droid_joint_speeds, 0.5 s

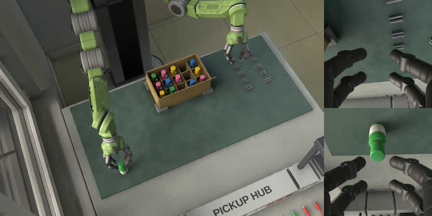R joints 10 42 16 46 152 100 49, 739 -296 145, 34 0 -94, 0 100 0, 30, tips 19 -23 147, 18 23 147, -18 23 147, -18 -24 147. L joints 35 -18 60 77 152 129 1, 485 387 158, 39 -10 -92, 25 97 0, 29, tips 18 23 146, 18 -23 147, -18 -24 147, -18 24 147. Torso joints 747. Base. Camera 1333 -285 1647, -45 15 -88, 39 92 -4

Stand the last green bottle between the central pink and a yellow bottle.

[-0.01, 0.12, -0.16, -0.14, 0.10, -0.23, 0.10, 0.76, 0.000, 0.000, 0.000, 0.000, 0.000, 0.000, 0.000, 0.000, 0.000, 0.000, 0.000, 0.000, 0.00, 0.00, 0.00, 0.00, 0.00, 0.00, 0.00, 0.77, 0.000, 0.000, 0.000, 0.000, 0.000, 0.000, 0.000, 0.000, 0.000, 0.000, 0.000, 0.000, 0.000, 0.000, 0.000, 0.000]
